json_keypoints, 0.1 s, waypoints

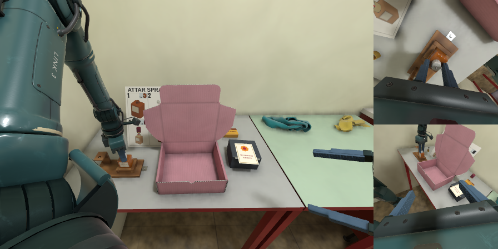R 404 -69 281, 9 89 -45, 92 10 39, 110. L 301 502 88, 0 1 -100, -50 -87 -1, 32. Base. Head 34 36. Camera 101 50 555, 66 46 -59, 57 -82 0
{"right": {"points": [392.7, -175.8, 335.1, 344.2, -75.8, 255.9, 463.1, -62.4, 306.6]}, "left": {"points": [300.9, 500.7, 207.9, 288.5, 479.0, 87.7, 314.5, 524.1, 88.1]}, "base": [0.0, 0.0, 0.000], "head": [0.602, 0.636]}

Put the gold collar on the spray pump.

{"right": {"points": [392.6, -176.0, 335.1, 344.1, -75.9, 256.0, 463.1, -62.6, 306.6]}, "left": {"points": [299.7, 499.4, 225.3, 289.2, 474.2, 104.4, 314.9, 530.6, 106.3]}, "base": [-0.2, -0.3, 0.001]}
